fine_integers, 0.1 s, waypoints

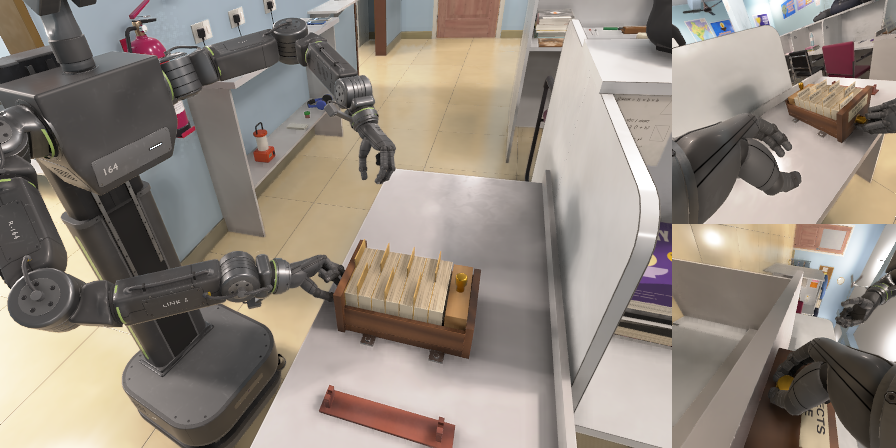R 637 13 21, 83 15 -53, -10 99 13, 12, tips 15 27 103, 19 47 104, 7 57 107, -8 35 47, -18 35 43. L 586 248 140, 2 -43 -90, -99 15 -9, 28, tips 12 -19 104, 20 -59 105, 5 -59 106, -8 -34 55, -17 -32 50. Base. Camera 962 -443 598, -46 66 -59, 85 52 -8
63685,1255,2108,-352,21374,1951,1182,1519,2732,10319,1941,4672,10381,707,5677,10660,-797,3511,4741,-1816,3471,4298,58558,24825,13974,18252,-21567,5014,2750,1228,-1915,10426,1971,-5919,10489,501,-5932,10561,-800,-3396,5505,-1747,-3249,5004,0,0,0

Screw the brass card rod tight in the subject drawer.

63782,1088,2722,-265,21307,2004,1312,1518,2636,10318,1946,4842,10421,707,5797,10665,-803,3526,4725,-1816,3471,4398,58493,24732,14007,18422,-21481,4995,2846,1239,-1840,10425,1967,-5876,10490,498,-5937,10558,-805,-3386,5467,-1806,-3252,4933,22,-24,-5
